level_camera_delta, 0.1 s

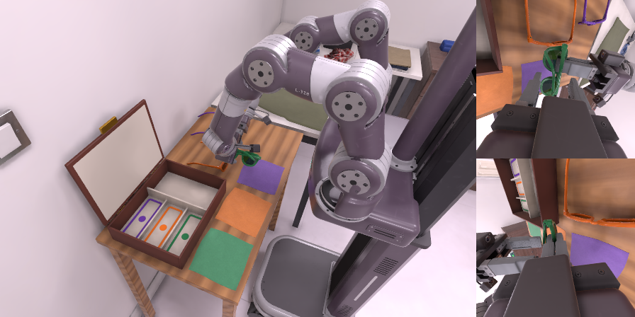R 17 701 755, -28 67 -69, 14 74 66, 6. L 24 669 711, 23 75 61, 28 -66 70, 55. Base. Camera 813, 4 70 71, 100 -5 0

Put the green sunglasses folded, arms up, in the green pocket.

R500500500500500500498 L509506496500500500501 B500500500
